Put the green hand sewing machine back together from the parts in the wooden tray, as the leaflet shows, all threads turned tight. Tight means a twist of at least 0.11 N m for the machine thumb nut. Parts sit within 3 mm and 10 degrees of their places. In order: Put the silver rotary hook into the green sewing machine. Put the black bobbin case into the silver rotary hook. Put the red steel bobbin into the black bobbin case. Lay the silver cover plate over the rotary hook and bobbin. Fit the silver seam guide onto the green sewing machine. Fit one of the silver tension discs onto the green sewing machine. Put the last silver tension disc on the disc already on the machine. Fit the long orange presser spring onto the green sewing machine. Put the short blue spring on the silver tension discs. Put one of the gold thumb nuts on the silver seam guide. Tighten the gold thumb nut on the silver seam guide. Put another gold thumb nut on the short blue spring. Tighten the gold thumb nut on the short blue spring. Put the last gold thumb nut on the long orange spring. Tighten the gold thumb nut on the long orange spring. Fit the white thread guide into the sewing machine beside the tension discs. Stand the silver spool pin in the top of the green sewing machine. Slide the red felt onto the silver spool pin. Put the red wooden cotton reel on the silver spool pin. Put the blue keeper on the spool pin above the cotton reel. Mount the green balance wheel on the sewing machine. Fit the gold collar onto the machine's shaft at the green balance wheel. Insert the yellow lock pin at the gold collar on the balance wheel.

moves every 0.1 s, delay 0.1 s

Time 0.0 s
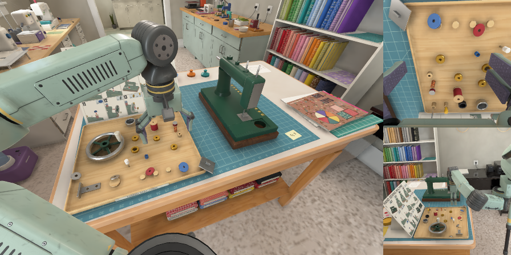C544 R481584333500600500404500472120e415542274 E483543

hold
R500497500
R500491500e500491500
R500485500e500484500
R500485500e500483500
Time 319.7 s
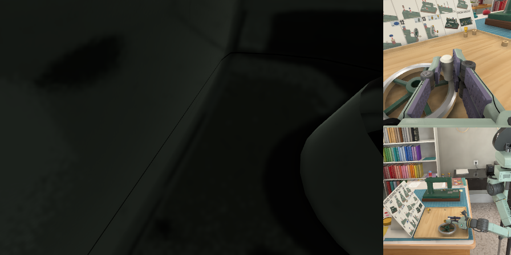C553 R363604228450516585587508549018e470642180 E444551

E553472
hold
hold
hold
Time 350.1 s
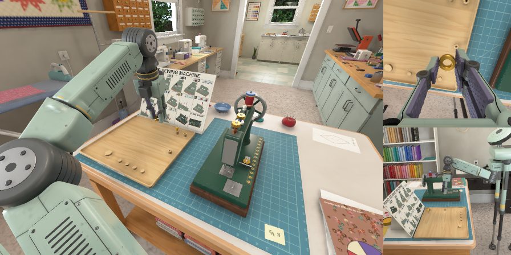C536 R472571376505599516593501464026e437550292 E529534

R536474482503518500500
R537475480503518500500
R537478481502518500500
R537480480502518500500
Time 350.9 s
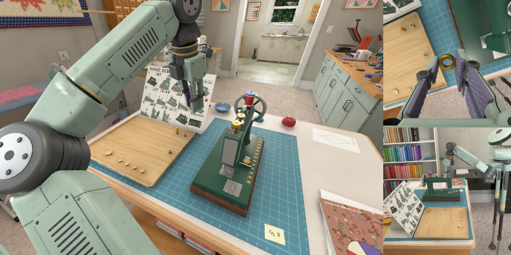C536 R505552358513597518560507420026e444544296 E529534

R541494474499518502500
R541498472498517502500
R538502474498515501500
R529504480498511501500e510492504
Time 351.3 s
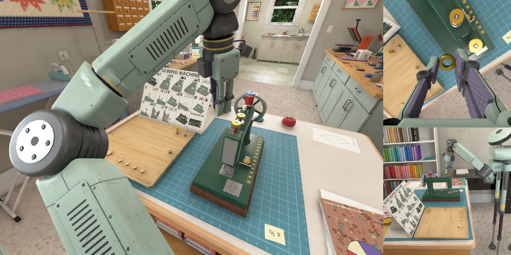C536 R523550346513598514537508407026e450542301 E529534

R518504487498506501500e506492500
R508502494e503497501
R502501499499501499500e500500501
hold
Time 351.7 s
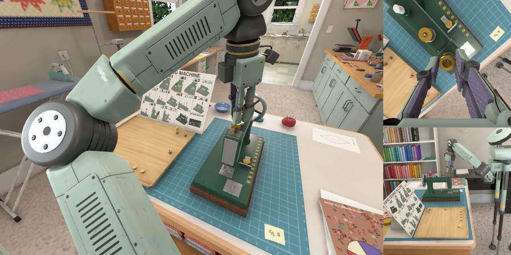C536 R530551341513599511529507405026e452540302 E529534

R499500500500500500500
R500501500500500501500
R500503500498500504500
R500505501495500506500e512499510
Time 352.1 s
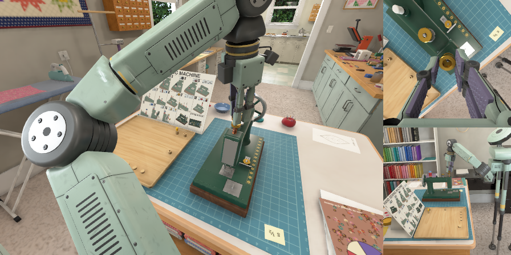C536 R529552341512599510528506404026e453539302 E529534

R501505501495500507500e514500511
R501504501496500506500
R501502500498499504500
hold
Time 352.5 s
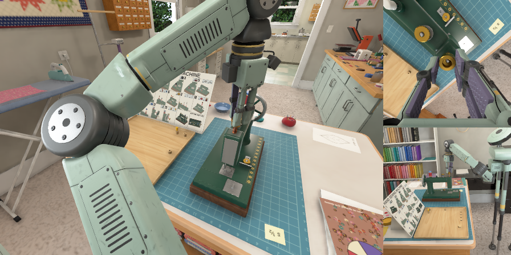C536 R530553341503600503528502404026e458538305 E529534

R500501500499500500500
R500501500
hold
hold
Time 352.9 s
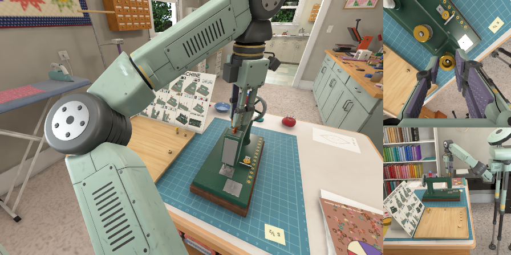C536 R530554341503600502529501404026e458538305 E529534

R500500500500500500516
hold
hold
hold
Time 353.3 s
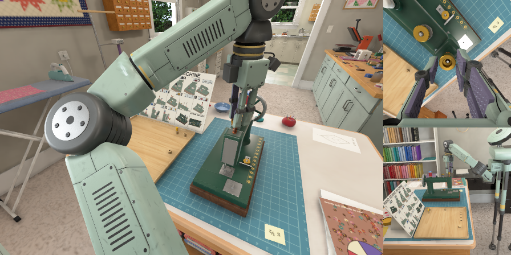C536 R530554341503600502529501404038e458538305 E529534

hold
hold
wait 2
R500500500502500494500
R499501500504500487500
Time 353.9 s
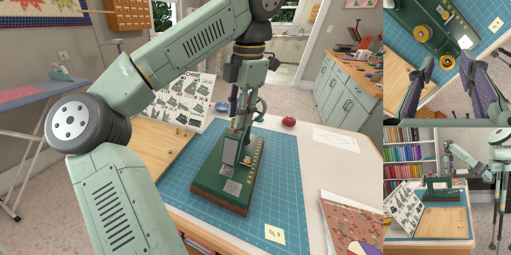C536 R530554341506600503529502404043e456539305 E529534

R497501499506500482500
R498501499507501479500
R498501500507501476500
R498501500506500476500
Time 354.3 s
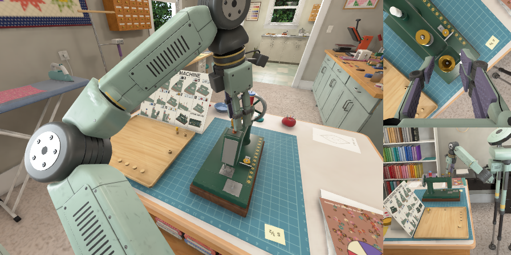C536 R529555341537592513528502404043e443554301 E529534

R498501499506500477500
R498501499507500477500
R498501500507500476500
R498501500507501476500
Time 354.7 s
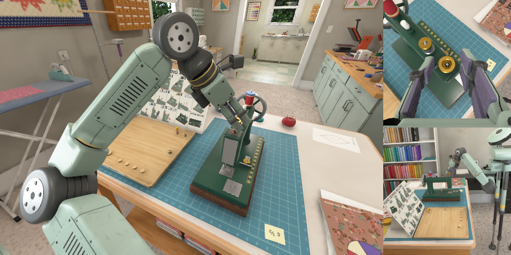C536 R528555341566572521529501404043e433576297 E529534

R499502500507501476500
R499502500507501477500
R499502499507501477500
R499502500506500477500
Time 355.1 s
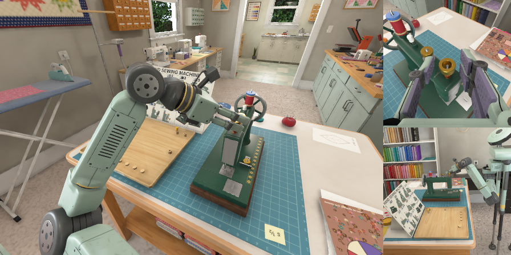C536 R528556341587541526528501404043e432604291 E529534

R499501500506500477500
R500501500506500480500
R500501500505501485500
R500501500503501489500
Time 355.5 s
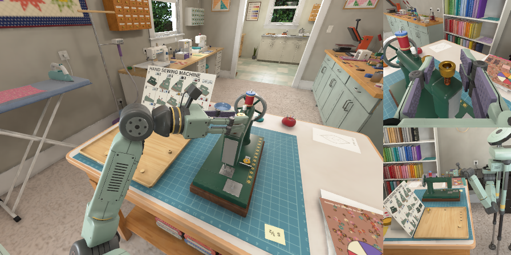C536 R527556341595510528528500404043e440627286 E529534

hold
hold
R500500500500500500500
hold
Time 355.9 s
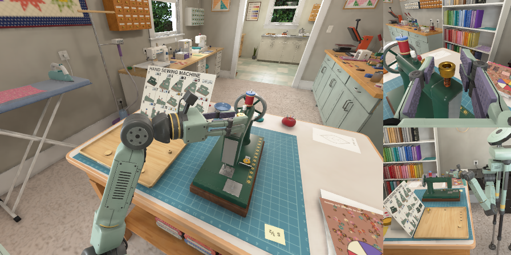C536 R527556340596506528528500404043e442631286 E529534

R500500500500500500479
hold
hold
hold
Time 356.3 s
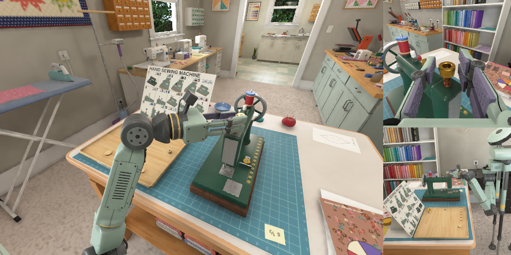C536 R527556340596506528528500404030e442631286 E529534

hold
hold
hold
hold
R500490500500499501500
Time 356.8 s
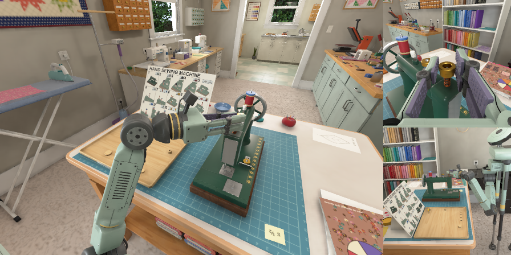C536 R527556340596506528528500404027e442631286 E529534

R501481501499499504500
R504478503497496510500
R507481506494493516500
R510485508493490518500
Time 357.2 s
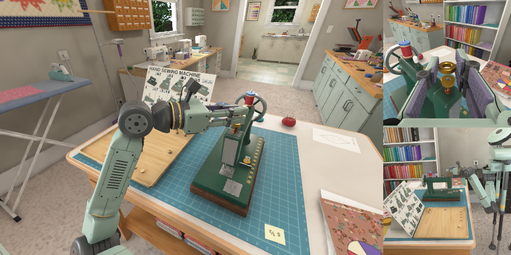C536 R529549341593517532532500405027e434611291 E529534

R512488509492489519500
R512492510492489518500
R512494511492489516500
R510496508493491512500
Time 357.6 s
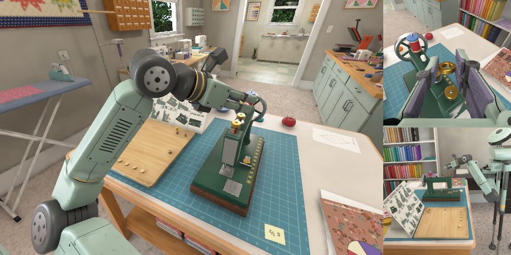C536 R534544346578547542547500412027e432579295 E529534

R507497505495494508500
R503499503498497504500
hold
R500500500
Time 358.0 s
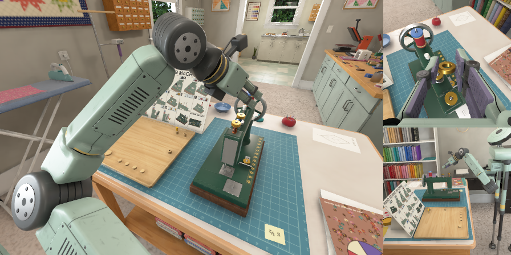C536 R536543348569557544554500416027e433570296 E529534

hold
B500501500
B502505500
B506511500
B510518500
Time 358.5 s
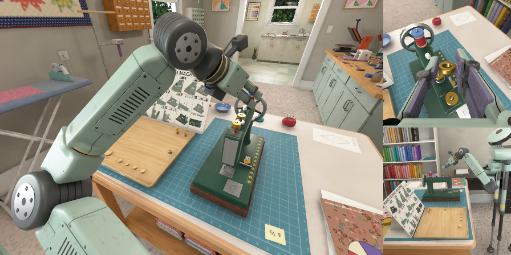C536 R536543348569557544554501416027e433570297 E529534

B513526500
B517532500
B519535500
B519536500
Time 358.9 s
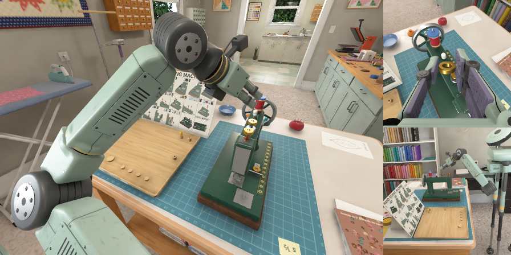C536 R536543348569557544554500416027e432570297 E529534

B520537499
B519536500
B517533500
B515529500
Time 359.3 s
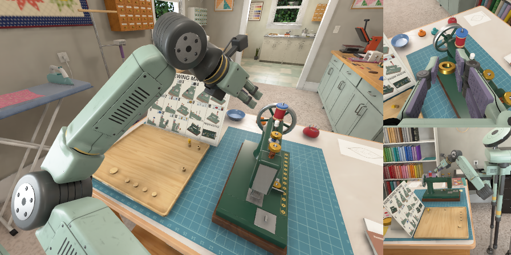C536 R536543348569557544554500416027e432570297 E529534

B513524500
B509517500
B505509500
hold
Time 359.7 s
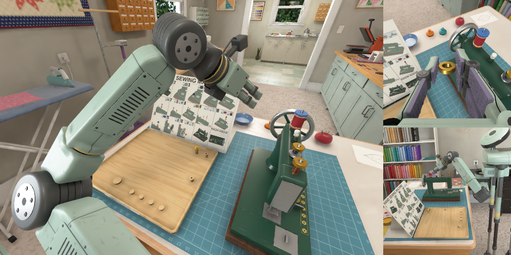C536 R536543348569557544553500416027e433570295 E529534

hold
hold
hold
hold
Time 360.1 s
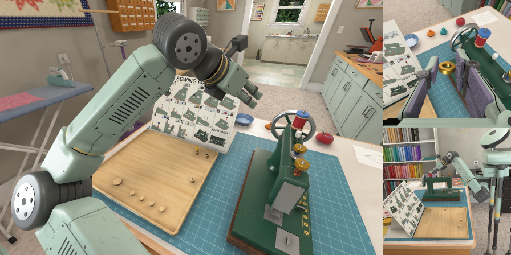C536 R536543348569557544554501416027e433570295 E529534

hold
R507498506497498503500
R515497514494496506500
R525496521492494510500
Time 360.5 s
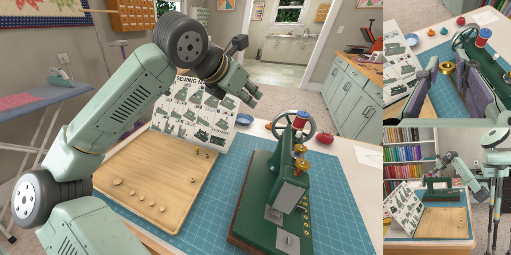C536 R539542350567561543555499417027e437564298 E529534

R530496525491492511500
R533496526490490512500
R535497526490489512500e557466531
R538498526490489511500e566482538
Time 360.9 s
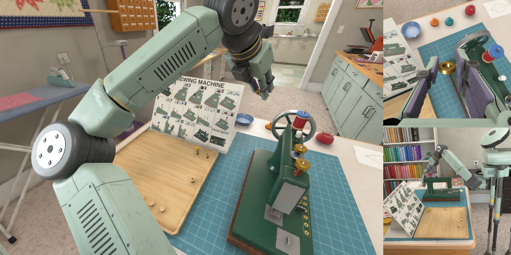C536 R552541361549578540565498424027e458544309 E529534

R540503525489490511500e568481529
R542506522489490511500e569477518
R545508519489489511500e573479513
R544514515489489510500e572488509
